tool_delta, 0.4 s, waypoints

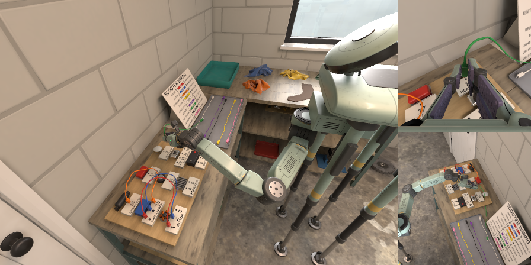R -197 637 727, -61 49 62, 75 11 65, 12. Base. Camera 812, -3 64 76, 100 5 0

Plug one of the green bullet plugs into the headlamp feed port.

R448504546508518485495 B500500501
